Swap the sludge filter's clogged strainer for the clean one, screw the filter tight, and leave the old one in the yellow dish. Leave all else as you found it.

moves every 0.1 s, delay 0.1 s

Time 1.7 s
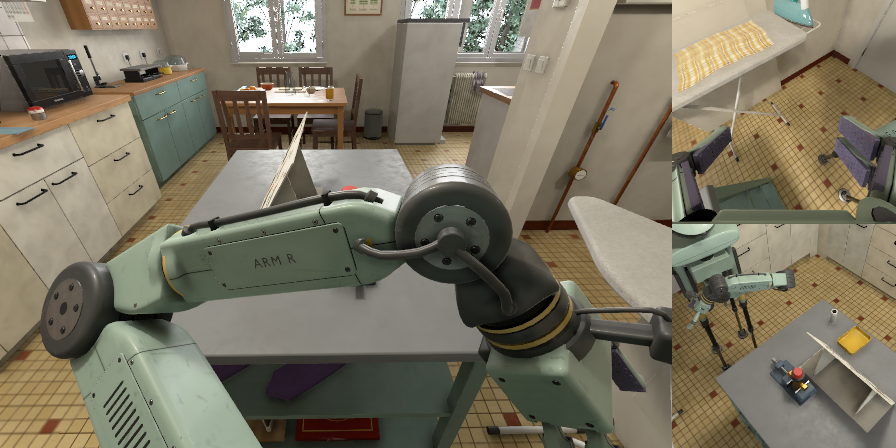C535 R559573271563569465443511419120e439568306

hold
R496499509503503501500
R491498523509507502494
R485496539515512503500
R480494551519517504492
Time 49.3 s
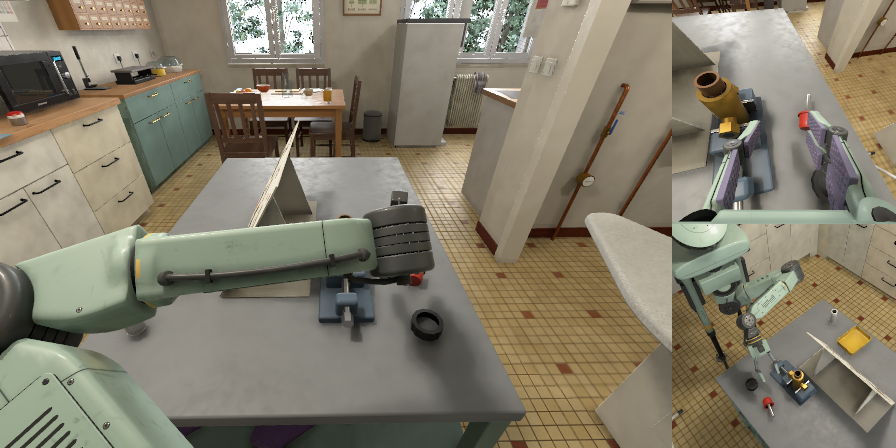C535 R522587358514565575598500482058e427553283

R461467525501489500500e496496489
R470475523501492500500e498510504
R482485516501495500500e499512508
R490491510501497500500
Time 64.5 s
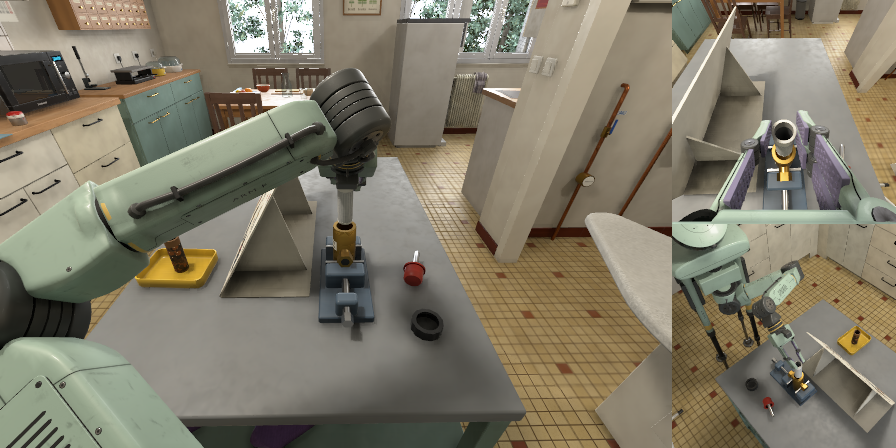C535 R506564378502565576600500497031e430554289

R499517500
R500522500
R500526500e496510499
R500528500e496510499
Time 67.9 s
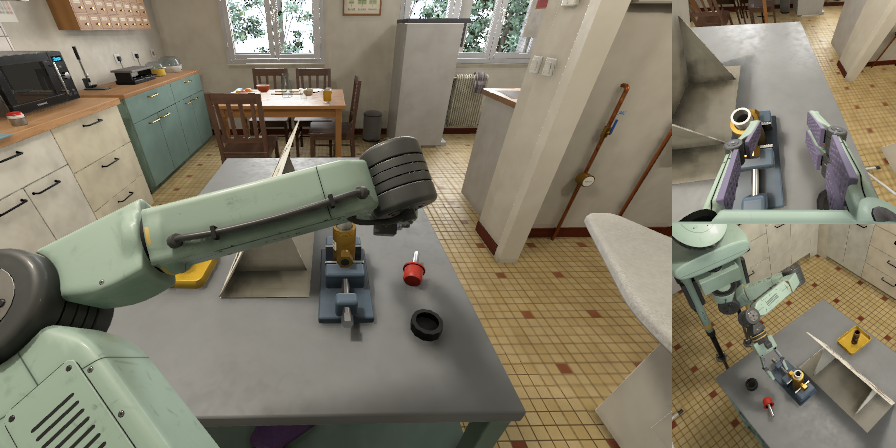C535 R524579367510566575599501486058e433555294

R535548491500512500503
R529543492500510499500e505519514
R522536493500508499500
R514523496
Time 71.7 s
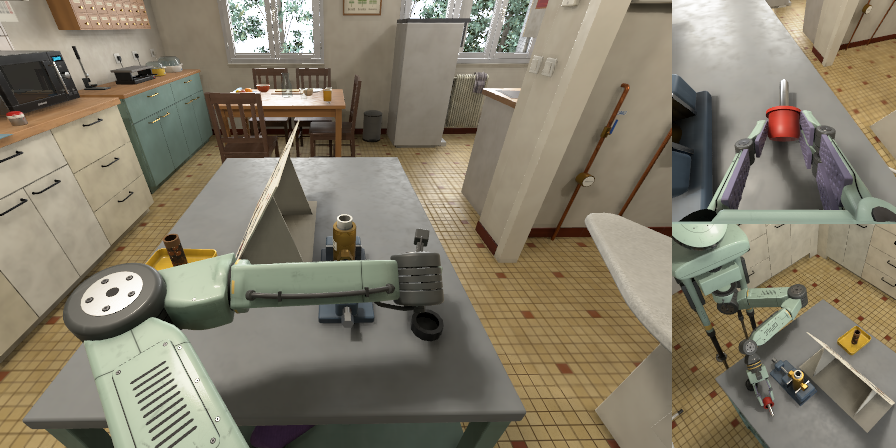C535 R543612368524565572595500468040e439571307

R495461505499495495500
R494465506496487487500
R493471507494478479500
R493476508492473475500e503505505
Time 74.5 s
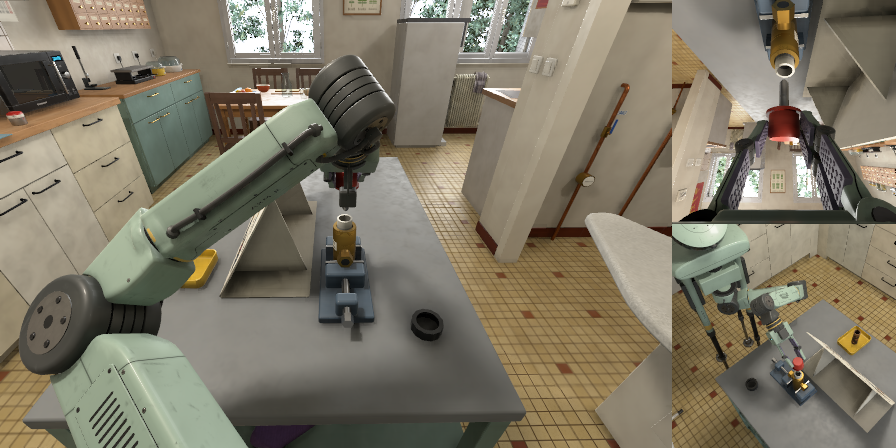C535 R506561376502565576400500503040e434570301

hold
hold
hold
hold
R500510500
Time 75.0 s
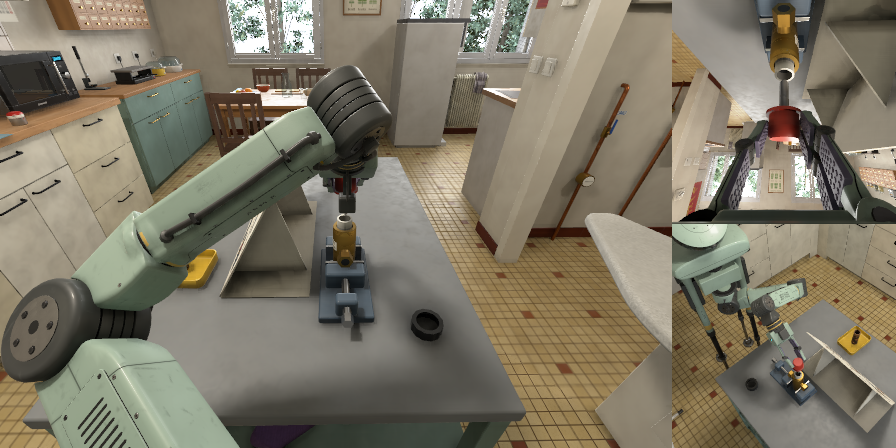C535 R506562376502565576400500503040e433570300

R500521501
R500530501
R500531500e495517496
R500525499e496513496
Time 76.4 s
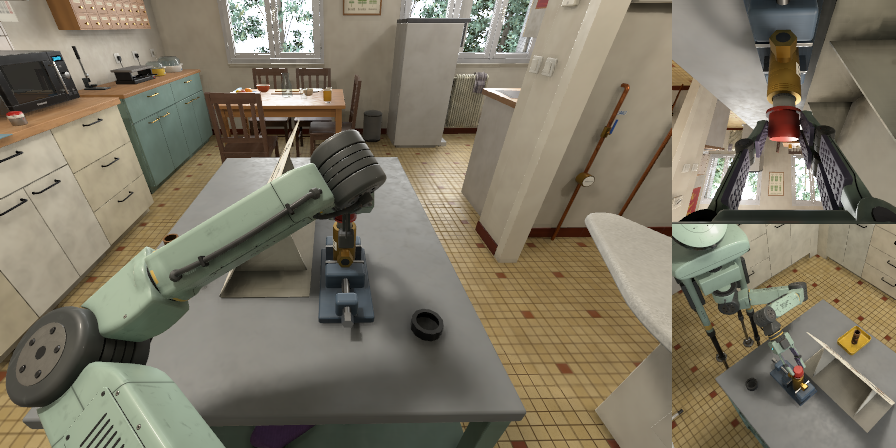C535 R506578376502565576400500503040e430580299

R500506500
R500506499
R500506499
R500506500
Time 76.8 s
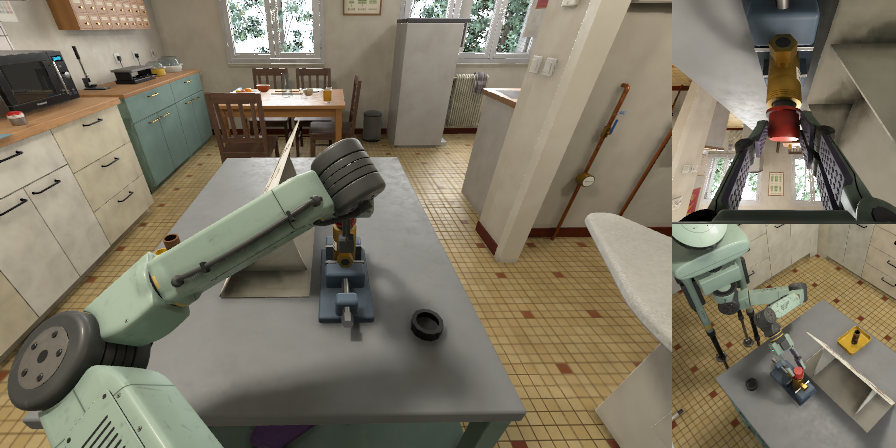C535 R506581376502565576400500503040e430582298

R500506500
R500506500
R500504500
R500502500499500500500
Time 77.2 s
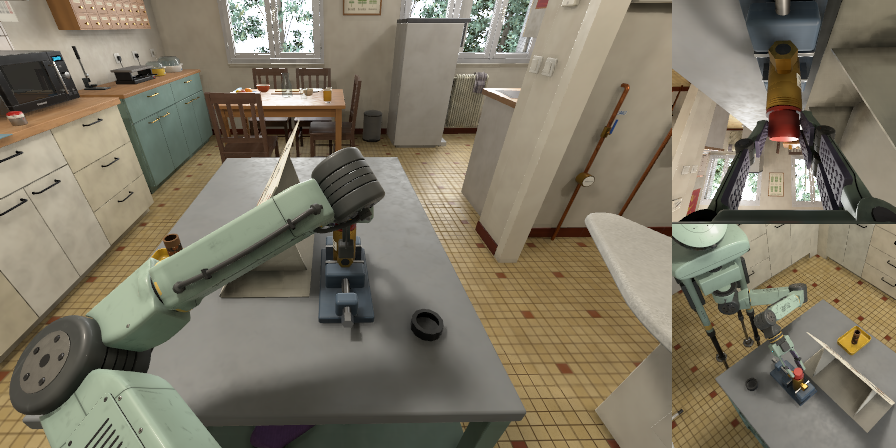C535 R506583376502565576400500503040e430583298

R500500500499500500500
hold
hold
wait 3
R500500500500500500520
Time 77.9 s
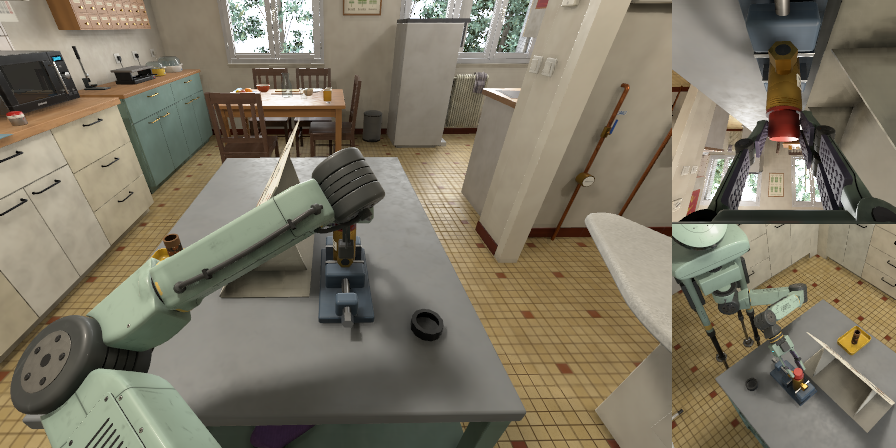C535 R506583376502565576400500503040e430583298

hold
hold
hold
hold
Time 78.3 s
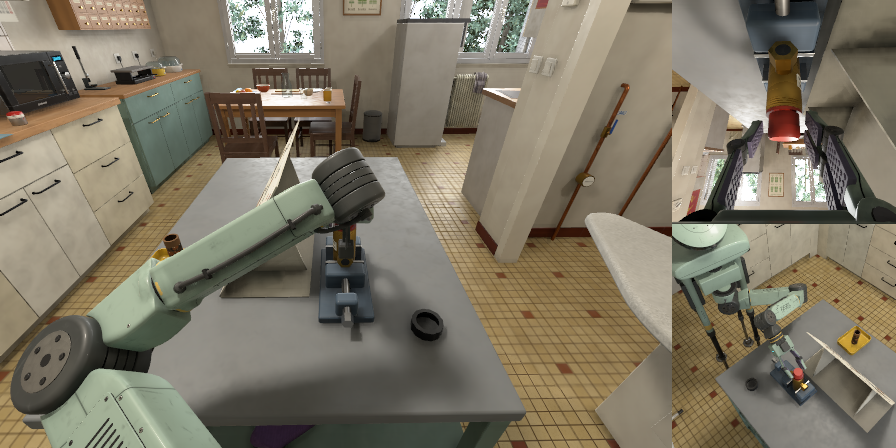C535 R506583376502565576400500503060e430583298

hold
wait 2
R500490495
R501480489
R503473483499499499500
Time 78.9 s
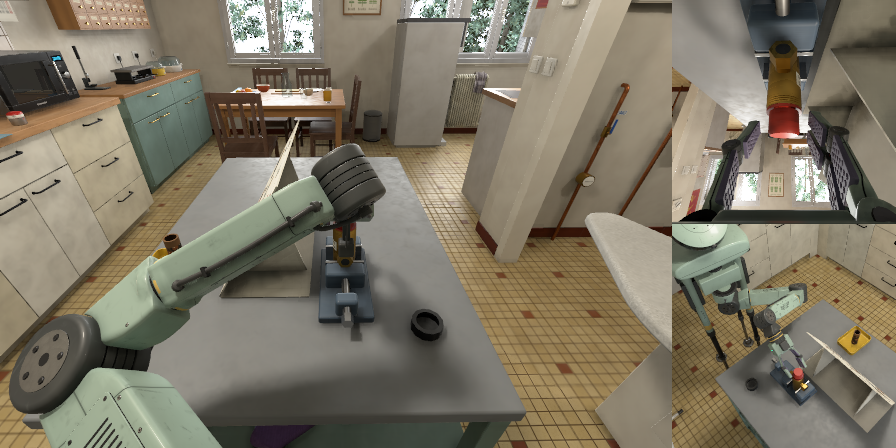C535 R506579374502565576400500503060e430581298

R508475480496498498505e506475504
R521491475488495495500e510458504
R535510470481491492508e516449506
R541525469479489492500e522462514
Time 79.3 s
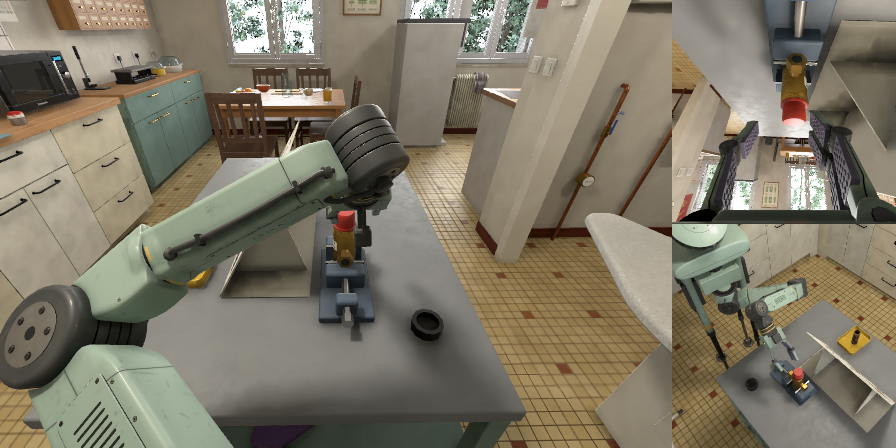C535 R514575364502576565400507495068e434566300

R542533470479489492505e525469515
R539539471477487493500e526480519
R536540472475485493507e529493525
R536542474473484494500e531506530
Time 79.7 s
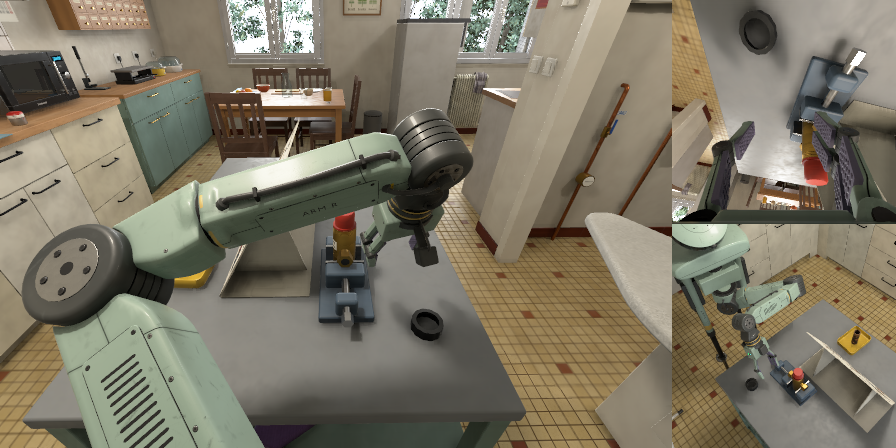C535 R530590352500592538404511473077e445557308

R535543475472483495505e531513530
R529537478477485497500e526514524
R523530482482488498500
R514519489489493499500
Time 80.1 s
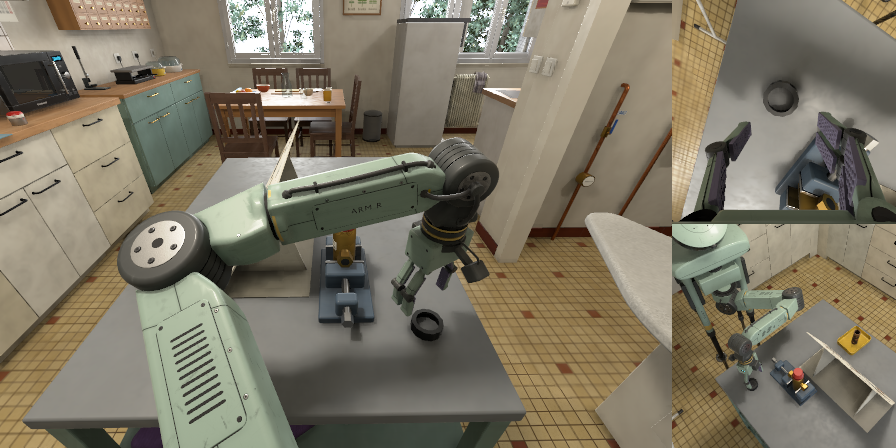C535 R542605342500600506413502451082e456562318

R508511494494497499500
R503504498497499500500
hold
R500500500500500500500
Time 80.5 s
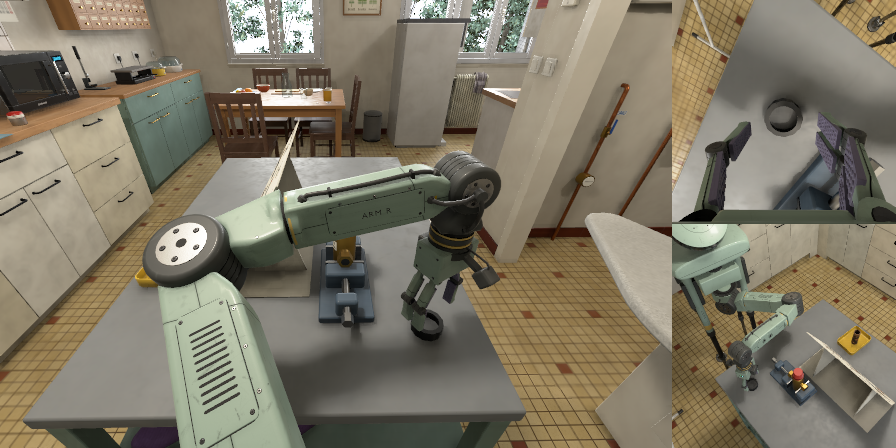C535 R544608341500600499415499448082e459564320

R500500500
hold
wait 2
R500509500500500500497
R500518500500500500494
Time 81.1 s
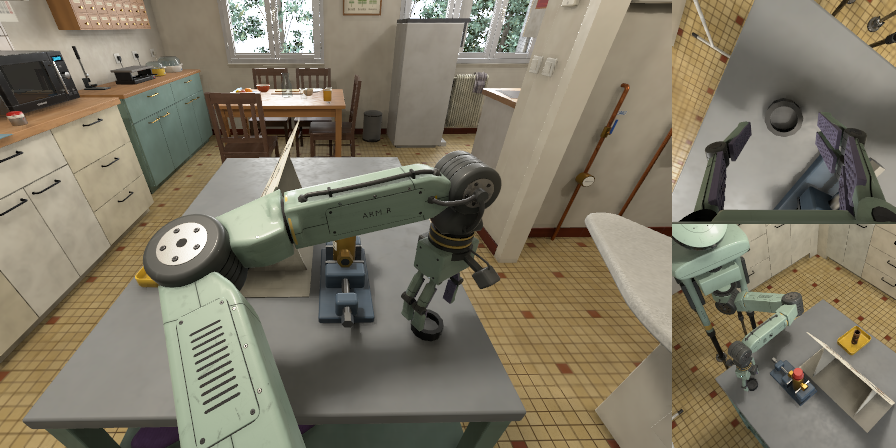C535 R545609341500600500415500448081e458565320

R500523501
R499522501
R499518500
R500510500
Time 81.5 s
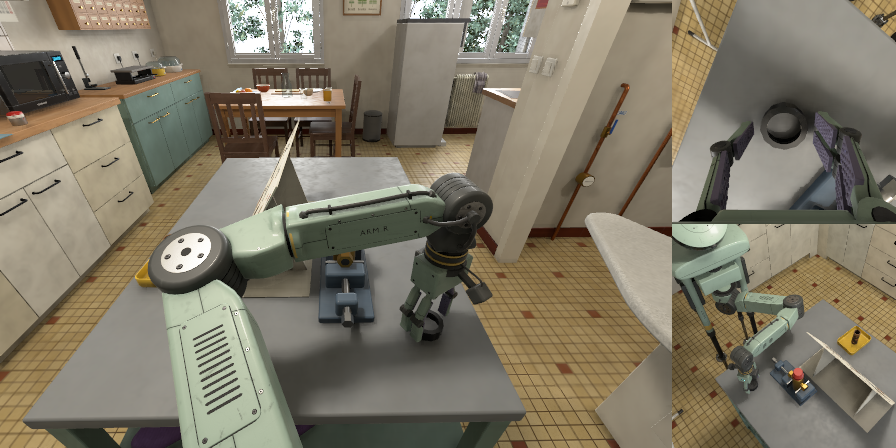C535 R544618341500600500415500448076e457570321

R500504500
hold
hold
R500500500500500500471
hold
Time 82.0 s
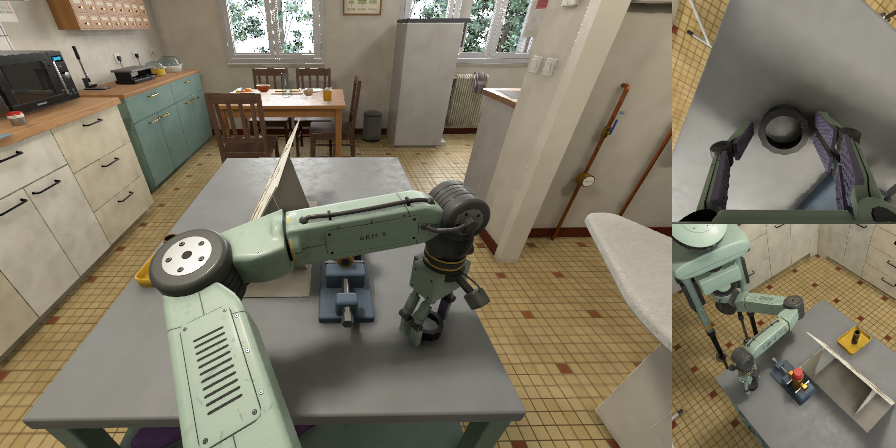C535 R544619341500600500415500448076e457570321

hold
hold
hold
hold
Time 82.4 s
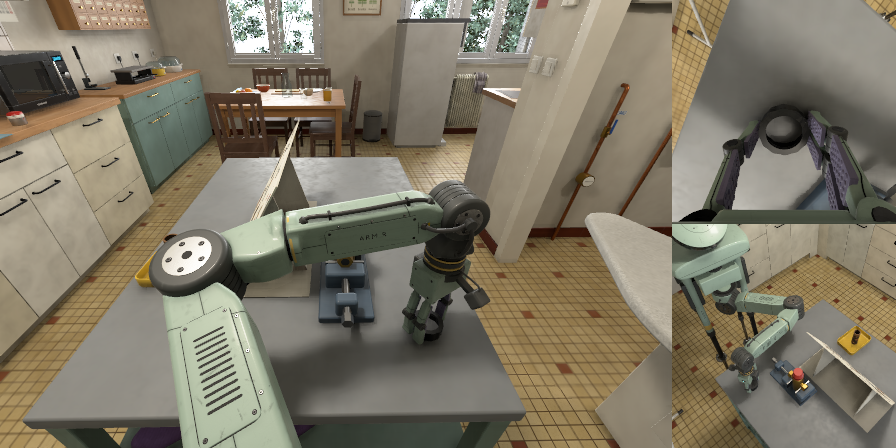C535 R544619341500600500415500448058e457570321

hold
hold
hold
hold
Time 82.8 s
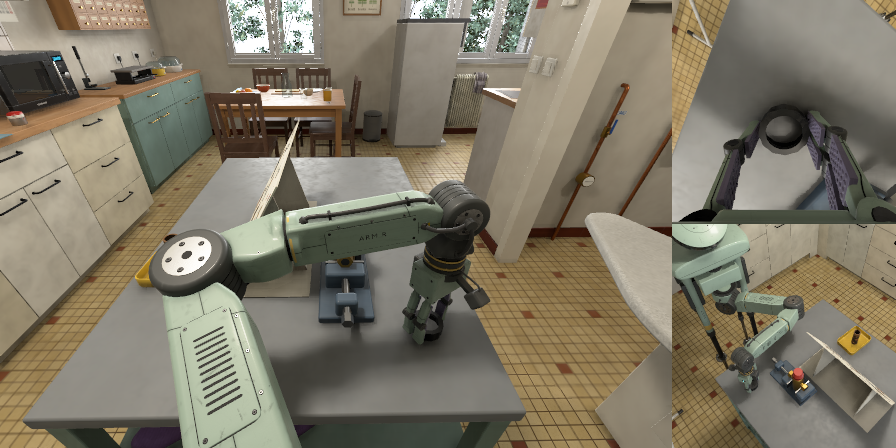C535 R544619341500600500415500448057e457570321

R500488500e499491498
R499475501e501484497
R496461504500496500500e500479495
R492454508500491500500e501477494
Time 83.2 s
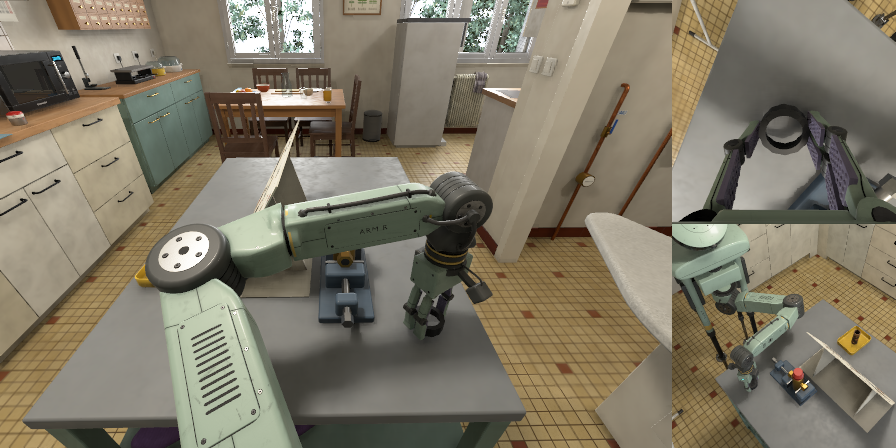C535 R544614341500600500415500448057e457567320

R485451515500479500500e497473490
R480453520500468500500e496471487
R475454525500462500500e496470485
R473456527500461500500e498471485
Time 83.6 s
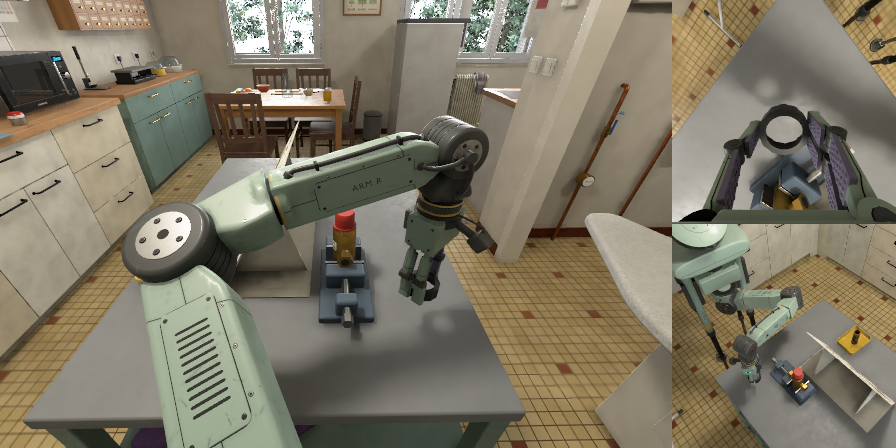C535 R537593348500600500438500422057e456553315

R473461527500462500500e499474486
R472465527501461501500e501476487
R469471530501463501500e503480490
R465475535500463501500e504484492
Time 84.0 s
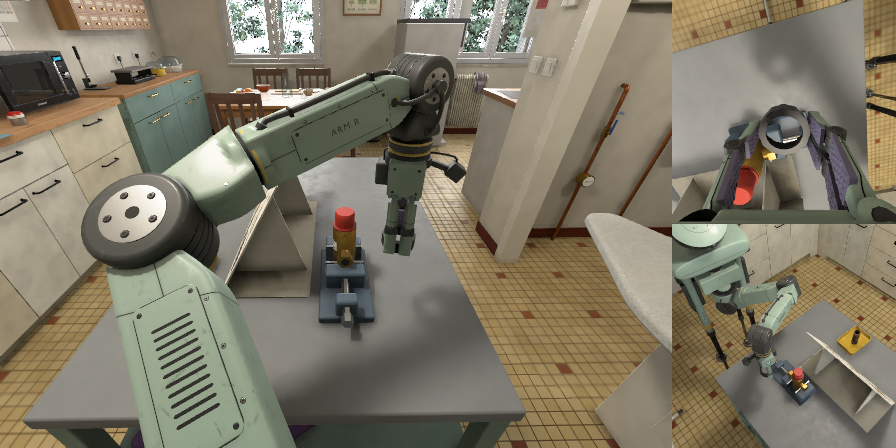C535 R526576360500600500489500401057e456543309

R461482539500463500500e505488495
R461491539501464501500
R467502532501470501500
R477511523501479501500
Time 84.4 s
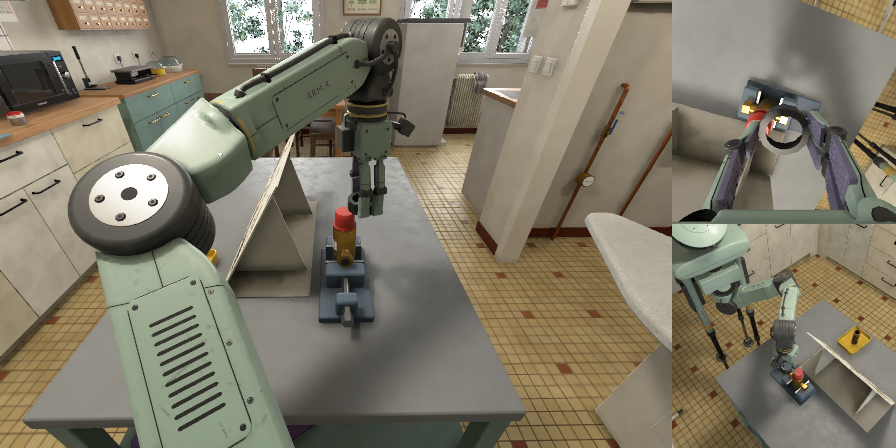C535 R510570375500600499541499409057e458540309

R488515513501488500500
R496512504
R500506500
hold
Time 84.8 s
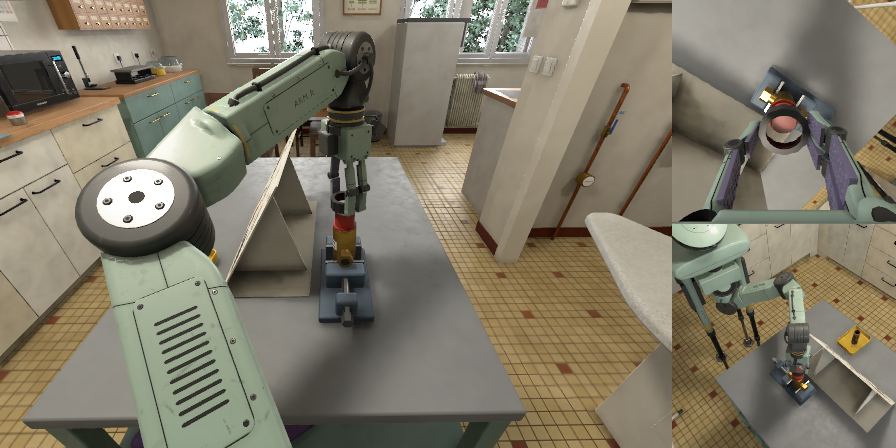C535 R506575380500600500554500416057e457542309

hold
hold
R500500500
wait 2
R500508501
R500515501
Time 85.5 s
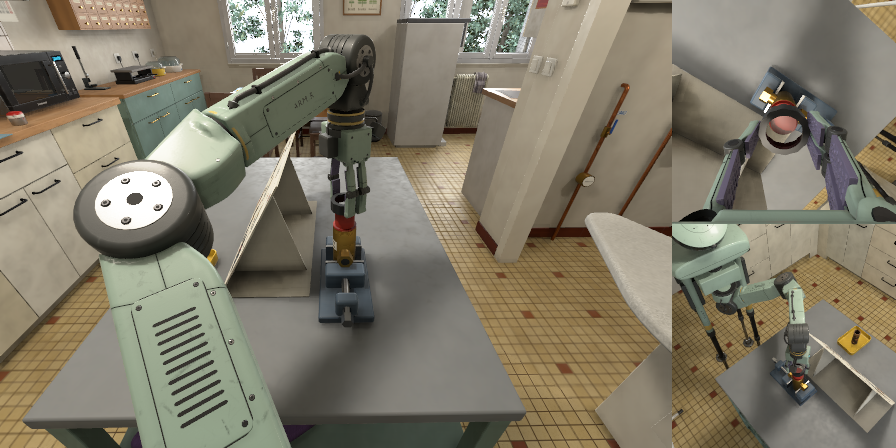C535 R506575380500600500554500416057e456543309

R499520501e494506500
R500520500e494505499
R500516500
R500511500
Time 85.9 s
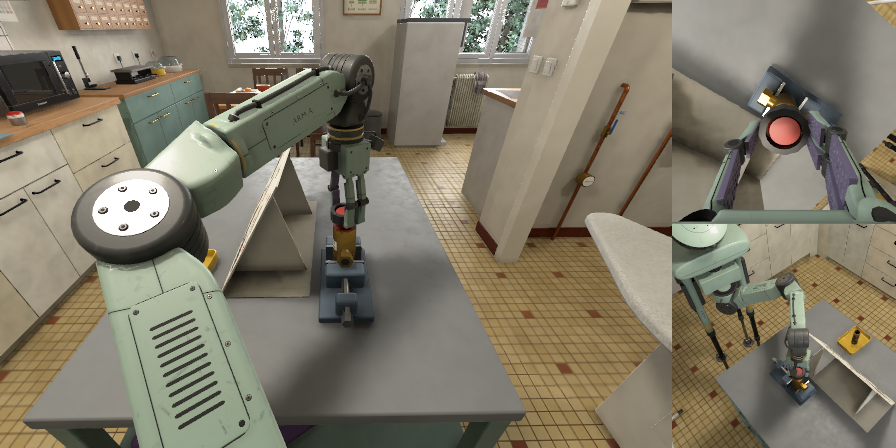C535 R506583380500600500554500416057e454546309

R499505500
hold
hold
hold
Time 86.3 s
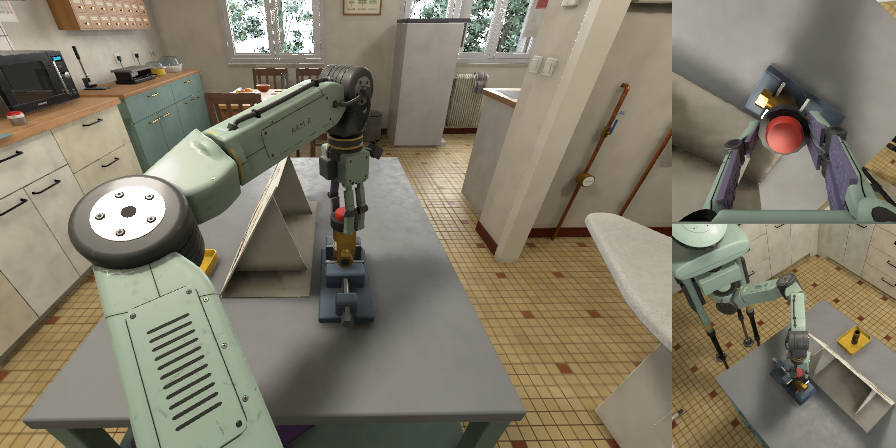C535 R506585380501600500554500416057e454546309

R501500499
R501501498500500501500
R500502499
R500504500
hold
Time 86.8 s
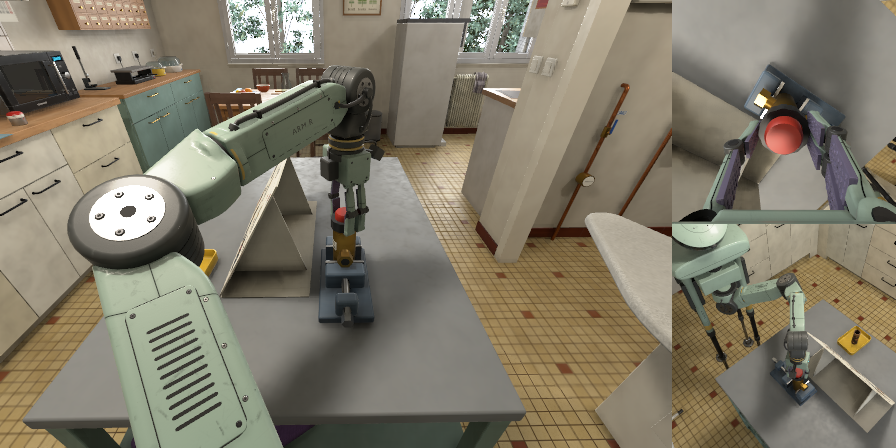C535 R506586380500600500554500416057e453546309

hold
hold
R500500499500523500500
R500500499500545500500e498510504
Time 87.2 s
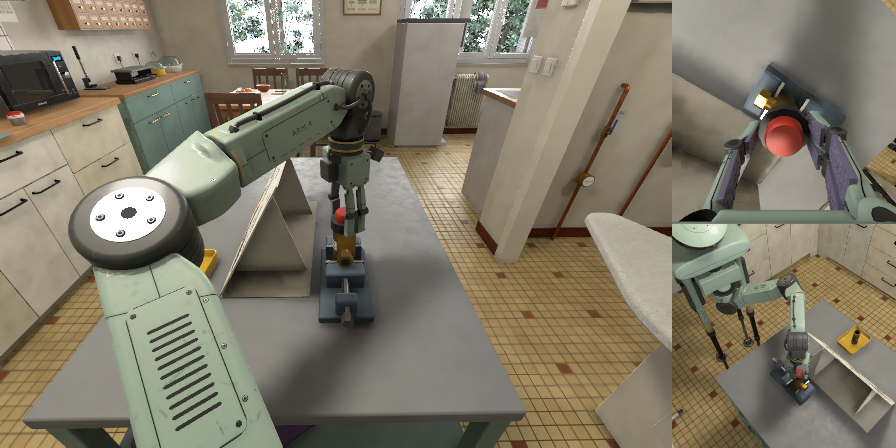C535 R506586380500600500544500410057e453548310

R500500499500556500500
R500500499500556500500e499510505
R500500499500558500500
R500500499500556500500e499510504
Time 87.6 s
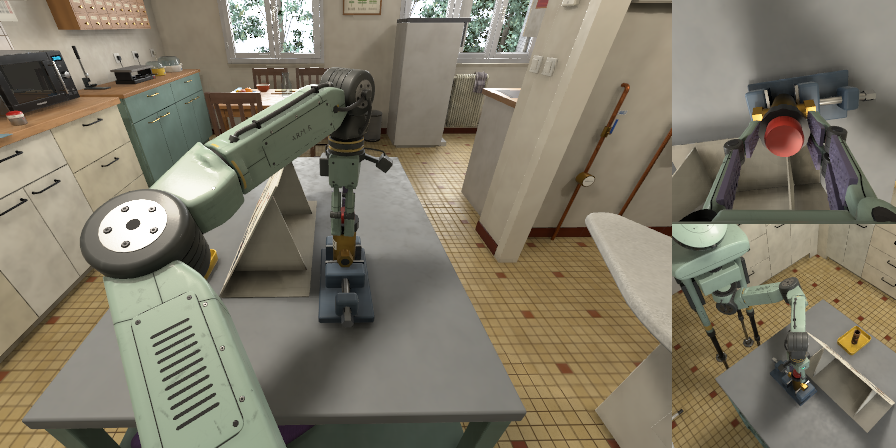C535 R506587380500600500466500406057e453552312

R500500499500557500500
R500500499500556500500e499508503
R500500499500556500500e499501500
R500500499500556500500e499496498
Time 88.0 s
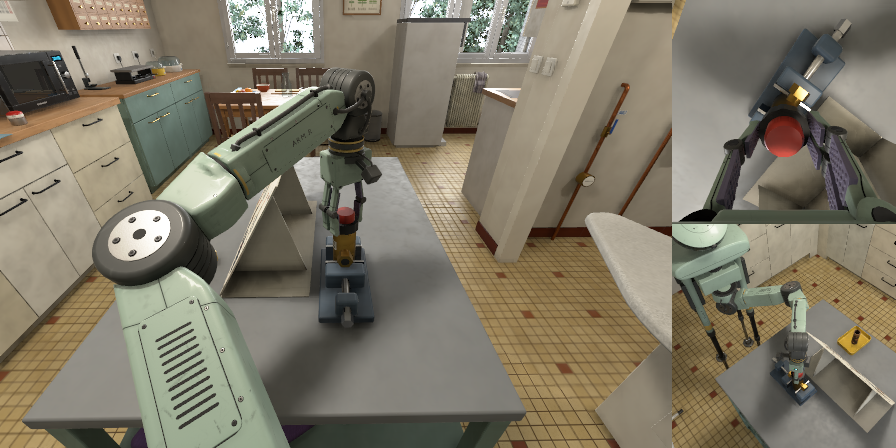C535 R506587380500600500409500460057e453555313

R499500499500557500500
R499500499500556500500e499506502
R499500499500556500500e500496498
R499500499500557500500e499495497
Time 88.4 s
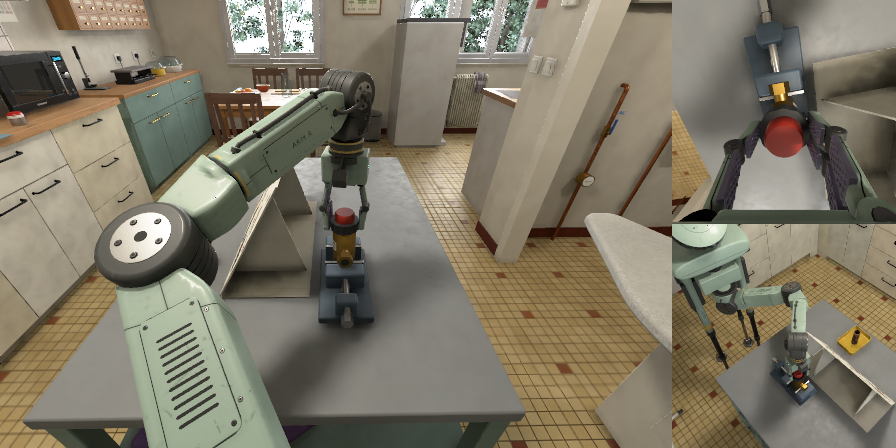C535 R506587380500600500408500539057e453555313

R499500499500556500500
R499500499500556500500e499504501
R499500499500557500500e500496498
R499500499500557500500e499497498
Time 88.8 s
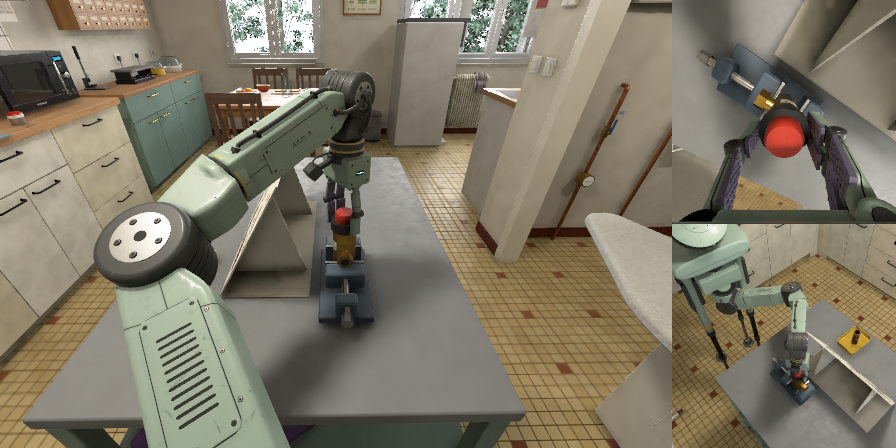C535 R506587380500600500464500593057e452555313

R499500500500557500500
R499500500500556500500e499498498
R499500500500556500500e500494497
R499501500500556500500
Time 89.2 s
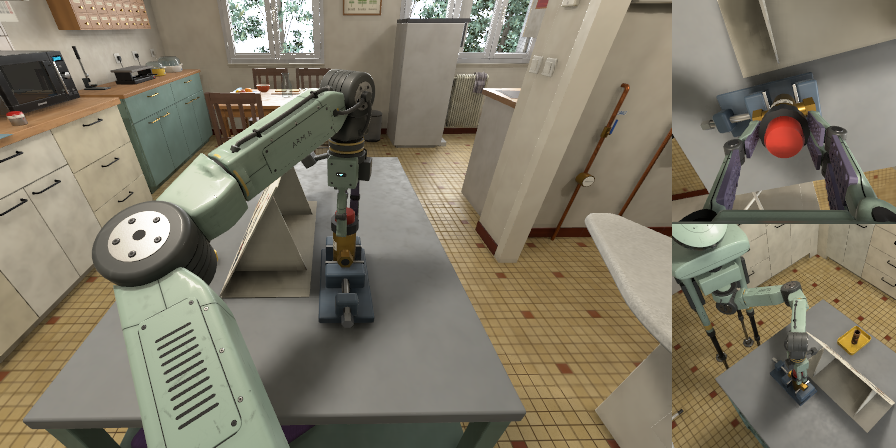C535 R506587380500600500543500590057e452555313

R499500500500555500500e500504502
R499500500500553500500e500496498
R499500500500533500500
R499500500500513500500
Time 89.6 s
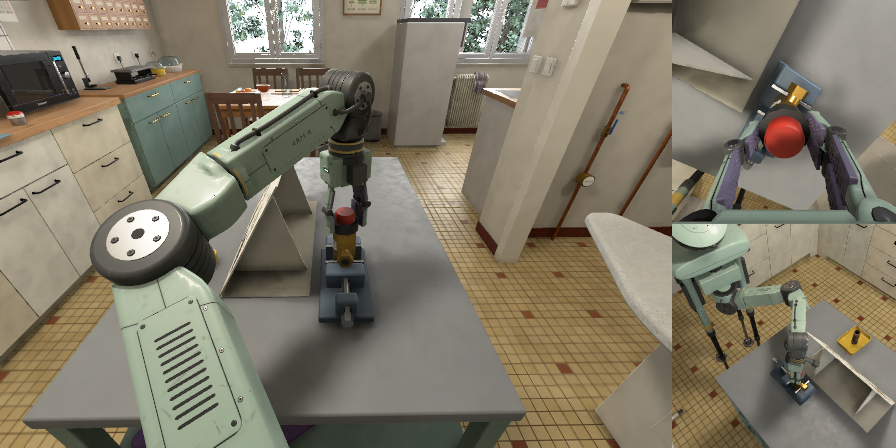C535 R506587380500600500590500543057e452555313

hold
hold
R500500500500500500511
R500500500500496500500
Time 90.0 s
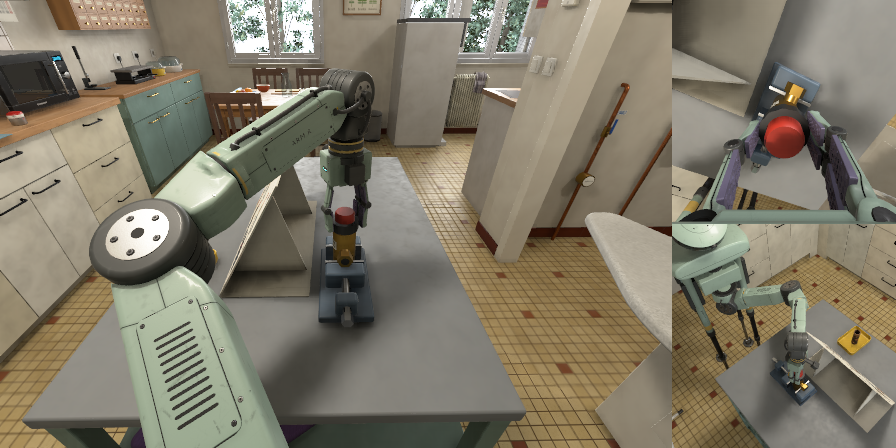C535 R506587380500600500591500541058e452555313

R501500500500477500500e501493498
R501500500500457500500
R500499500500446500500e501488495
R500500500500445500500
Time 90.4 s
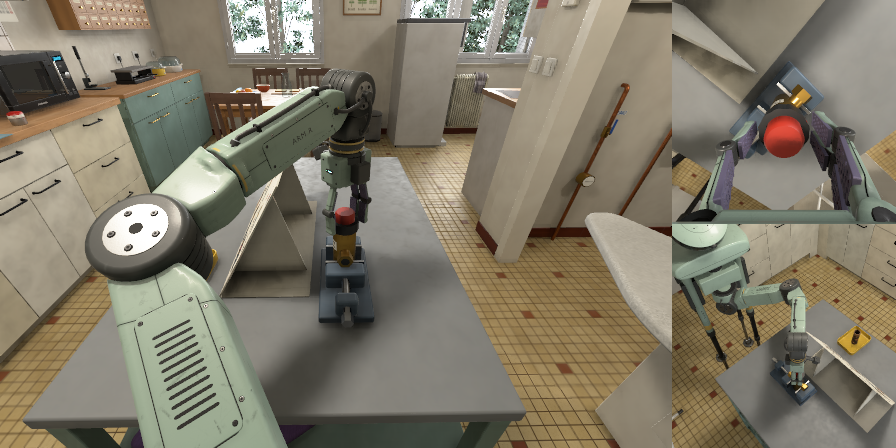C535 R506587380500600500559500581068e453552312

R500500500500445500500e501488495
R500500500500444500500
R500499500500445500500e502487494
R500500500500444500500
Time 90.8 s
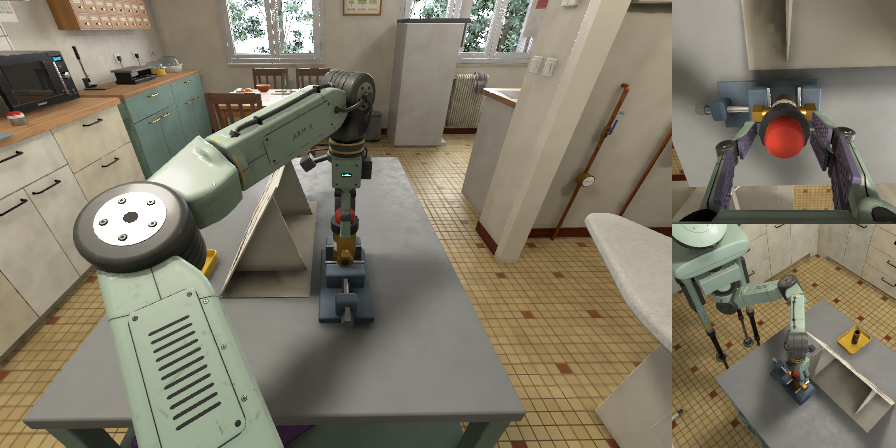C535 R506587380500600500483500599068e453547310

R500500500500444500500e500498499
R500500500500445500500
R500500500500444500500e500501500
R500500500501445500500
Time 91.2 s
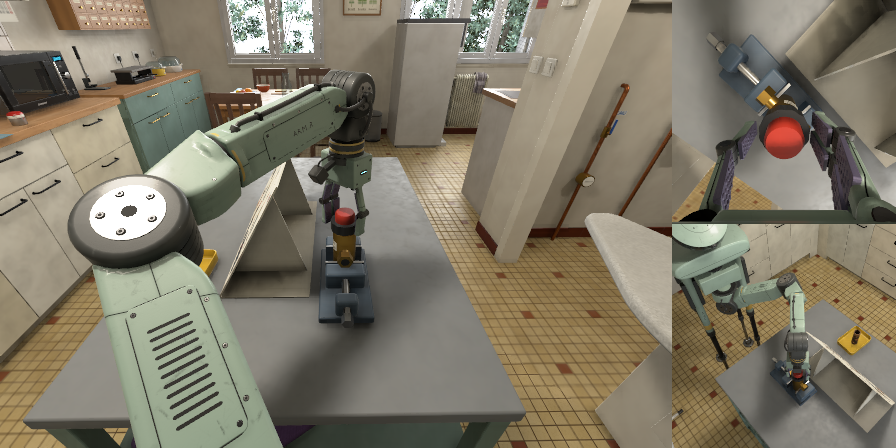C535 R506587380499600500417500556068e454546309

R500500500501443500500
R500500500500444500500e500502501
R500500500500445499500
R500501501500444499500
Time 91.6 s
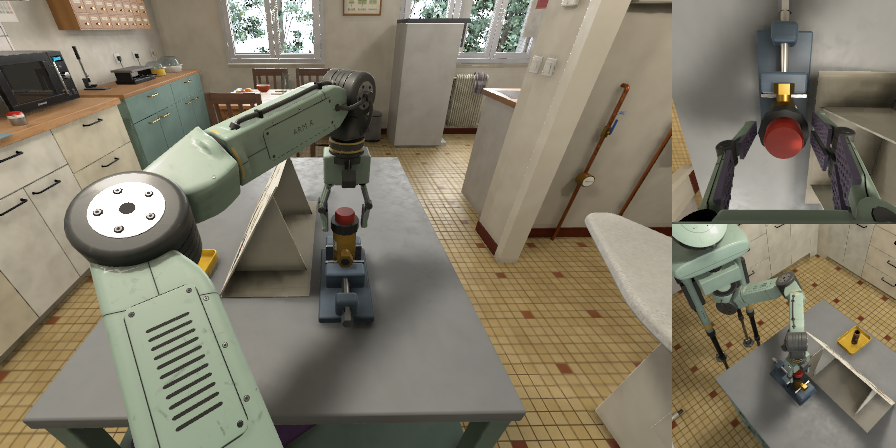C535 R506587380500600500402500479068e453546309

R500499500500444500500e500501501
R501499500500444500500
R500501500500444500500e499504502
R500500500500444500500
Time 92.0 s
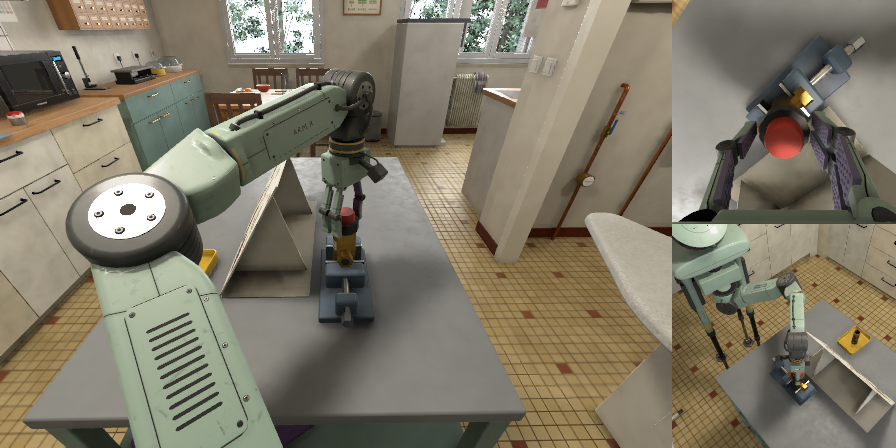C535 R506587380500600500448500414068e453546309

R500500500500445500500
R500500500500444500500e500501500
R500500500500444500500
R500500500500447500500
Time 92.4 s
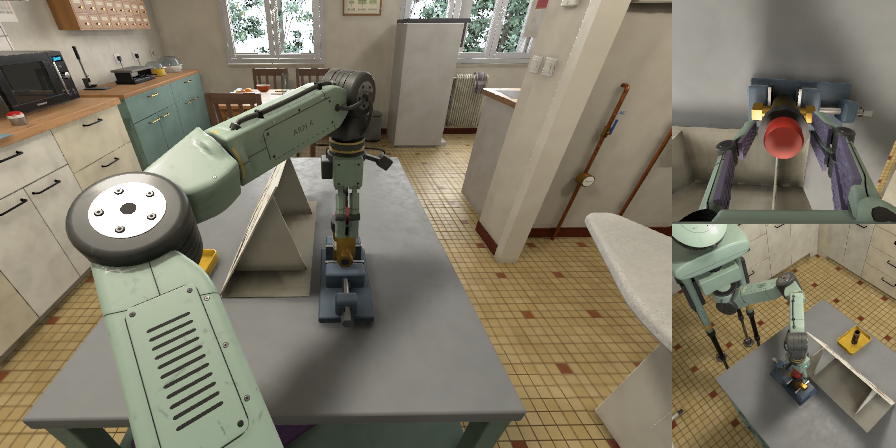C535 R506587380500600500525500403068e454545309

R500499500500466500500
R499500500500486500500
hold
hold
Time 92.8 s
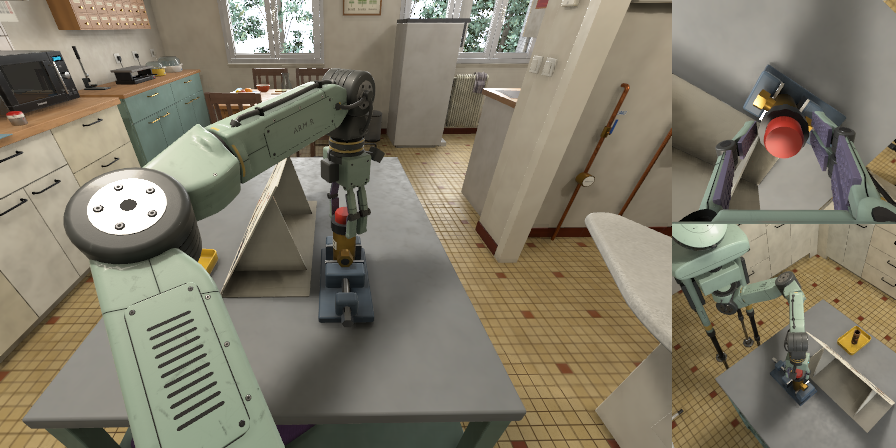C535 R506587380500600500554500416068e454544308

R501500500500501500478
hold
R500500500
hold
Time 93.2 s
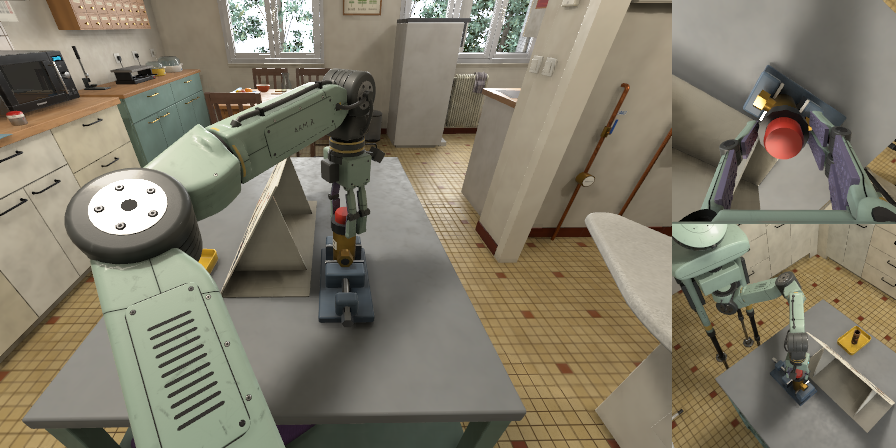C535 R506587380500600500553500415060e454544309

hold
hold
hold
hold
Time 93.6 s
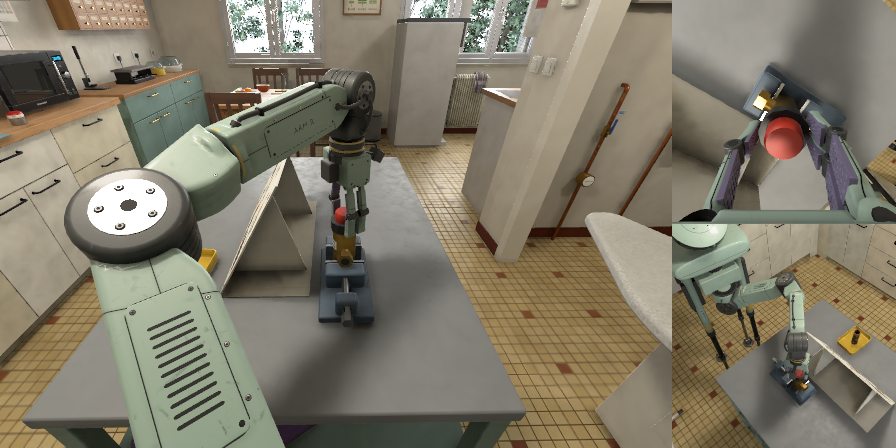C535 R506587380500600500553500415057e454544308

R500500499500504500500
R500500499500522500500e498503501
R500500499500543500500
R500500499500554500500e497511505
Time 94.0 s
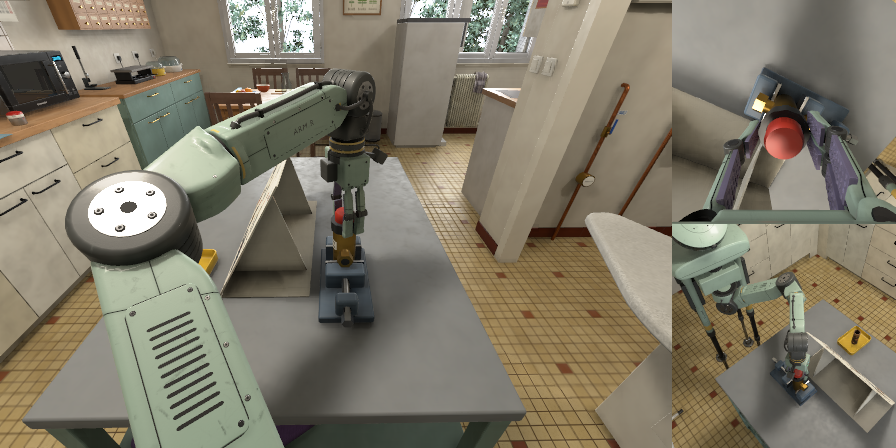C535 R506587380500600500525500403057e453546309

R500500500500556500500
R500500500500556500500e498511504
R499500500500555500500
R500500500500557500500e499510505
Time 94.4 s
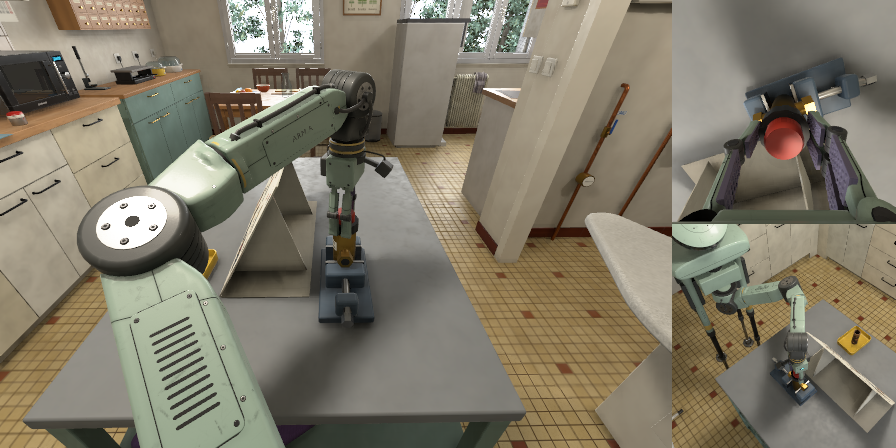C535 R506587380500600500448500415057e453551311

R500500500500556500500
R500500500500556500500e500509504
R500500500500556500500
R500500501500555500500e501505503
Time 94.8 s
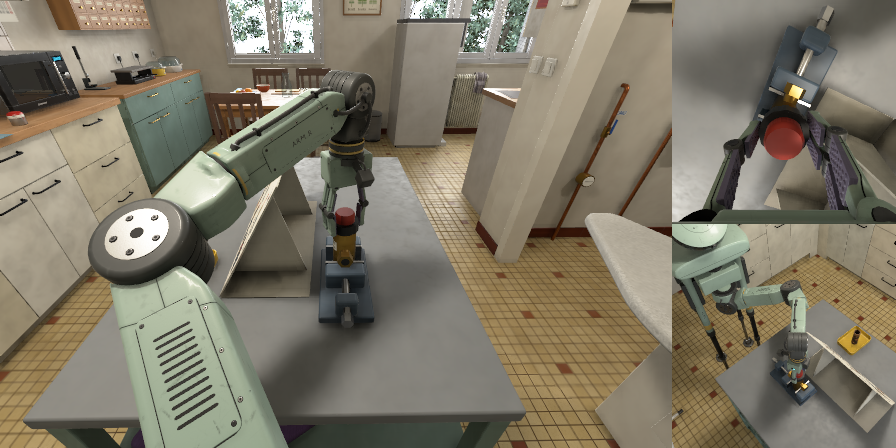C535 R506587380500600500402500480057e452555313

R500500501500555500500e501496499
R500500501500555500500e500498499
R500500501500556500500
R501500501500557500500e500500500
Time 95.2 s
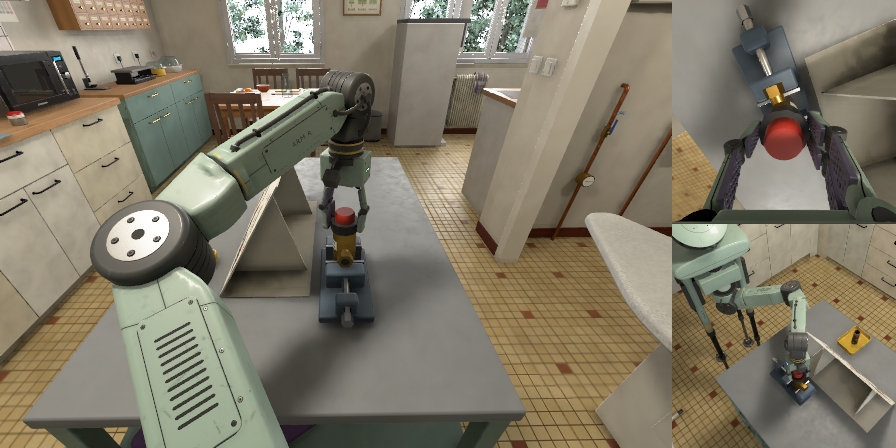C535 R506587380500600500418500557057e452557314

R501500501500556500500e501493498
R501500501500557500500
R501500500500555500500e501506503
R501500500500555500500e500497498
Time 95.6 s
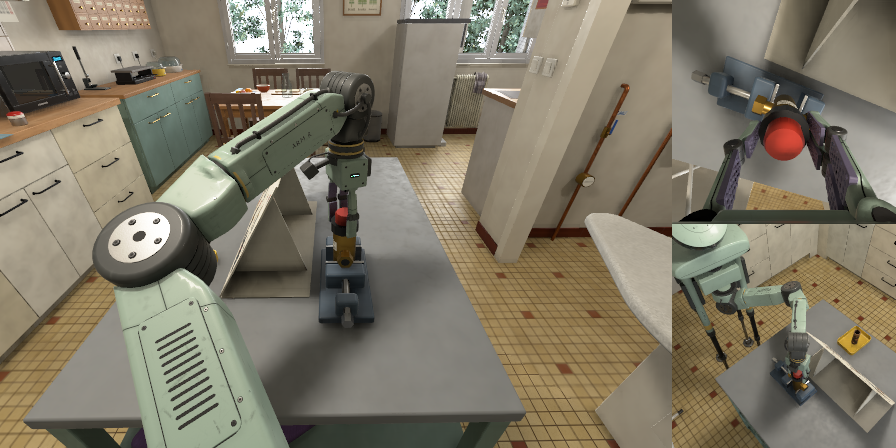C535 R506588380500600500483500599057e452557314

R501500500500557500500e501494498
R501500500500557500500
R501500500500555500500e500504502
R501500500500555500500e500495498
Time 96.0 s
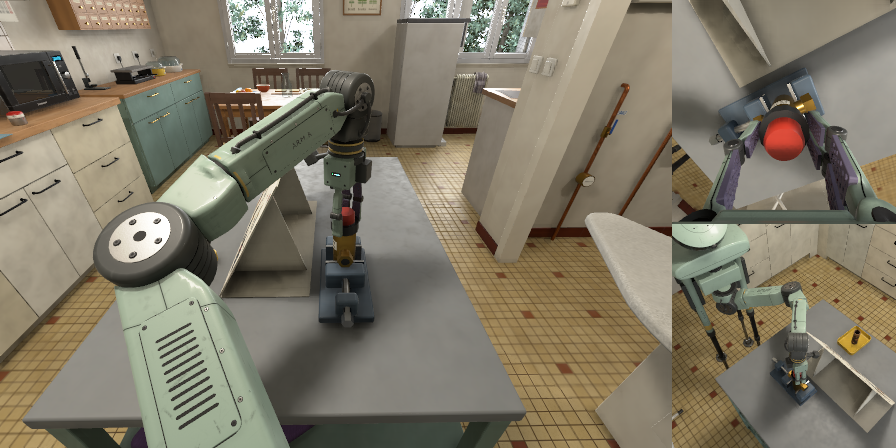C535 R506588380500600500560500580057e452556314

R501500500500552500500e500496498
R501500499500534500500
R501500499500513500500
hold
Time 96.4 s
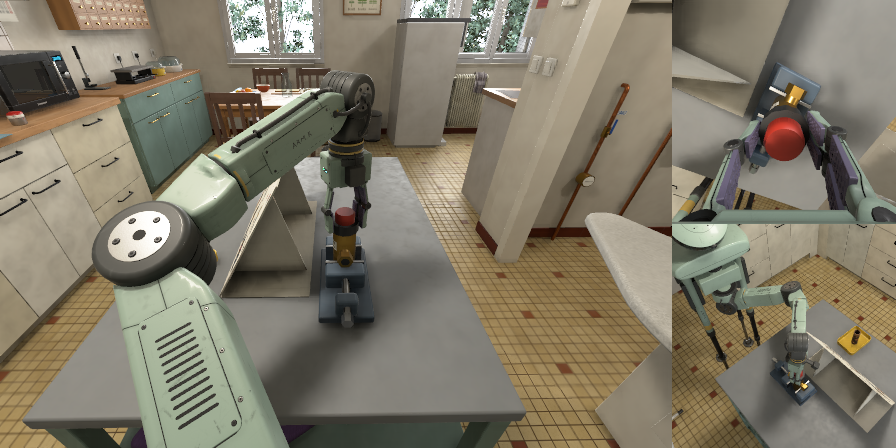C535 R506588380500600500591500541057e452556313

hold
R500500500
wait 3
R500500500500500500511
hold
hold
